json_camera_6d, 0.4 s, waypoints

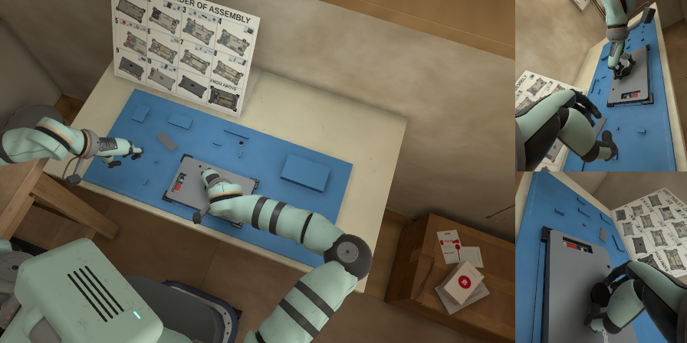R -125 47 1024, -3 35 94, -40 -86 31, 13, tips 14 21 90, 15 55 91, 5 37 53. L -325 -25 928, -3 36 93, -92 36 -17, 14, tips 14 -21 90, 14 -58 92, 6 -36 62. Base. Camera 996, 3 -36 -93
{"right": {"position": [-0.125, 0.047, 1.024], "rotation": [-0.918, 0.360, -0.166, -0.395, -0.863, 0.313], "gripper": 0.013, "thumb": [0.014, 0.021, 0.090], "index": [0.015, 0.055, 0.091], "middle": [0.005, 0.037, 0.053]}, "left": {"position": [-0.325, -0.025, 0.928], "rotation": [0.399, 0.858, -0.322, -0.916, 0.362, -0.171], "gripper": 0.014, "thumb": [0.014, -0.021, 0.090], "index": [0.014, -0.058, 0.092], "middle": [0.006, -0.036, 0.062]}, "base": [0.000, 0.000, 0.000]}

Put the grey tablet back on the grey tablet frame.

{"right": {"position": [-0.124, 0.050, 1.032], "rotation": [-0.918, 0.360, -0.167, -0.396, -0.862, 0.317], "gripper": 0.010, "thumb": [0.014, 0.021, 0.090], "index": [0.015, 0.053, 0.091], "middle": [0.005, 0.037, 0.053]}, "left": {"position": [-0.325, -0.025, 0.928], "rotation": [0.399, 0.858, -0.322, -0.916, 0.362, -0.172], "gripper": 0.014, "thumb": [0.014, -0.021, 0.090], "index": [0.014, -0.058, 0.092], "middle": [0.005, -0.036, 0.062]}, "base": [0.000, 0.000, 0.000]}
